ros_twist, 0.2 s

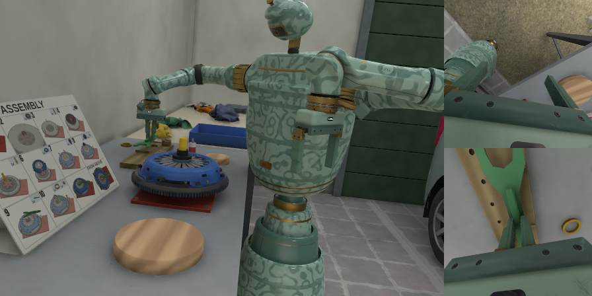R 361 -487 71, 0 0 -100, 74 -67 0, 12. L 373 364 190, 1 1 -100, 100 3 1, 110. Base. Camera 995 839 386, -59 -77 -23, -80 59 9

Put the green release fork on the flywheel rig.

right_twist: {linear: {x: 0.022, y: 0.159, z: 0.087}, angular: {x: 0.00, y: 0.00, z: 0.00}}
right_gripper: {position: 0.000}
left_twist: {linear: {x: 0.000, y: 0.000, z: 0.000}, angular: {x: 0.00, y: 0.00, z: 0.00}}
left_gripper: {position: 0.110}
cmd_vel: {linear: {x: 0.000, y: 0.000}, angular: {z: 0.00}}
